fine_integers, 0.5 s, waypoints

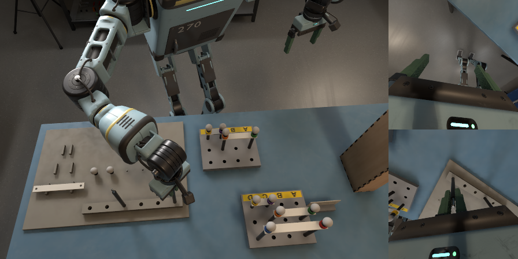R 607 -344 144, -1 0 -100, 40 -92 0, 11. L 332 300 229, 0 0 -100, 0 -100 0, 110. Base. Camera 881 -406 923, -47 23 -85, 44 90 0
60729,-34391,14401,30720,6447,-105,1078,33167,29977,22878,31409,12,15,11000,0,0,0

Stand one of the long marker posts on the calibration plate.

60636,-31862,18923,30722,6449,-104,6,33160,29974,22880,31407,11,17,11000,0,16,0
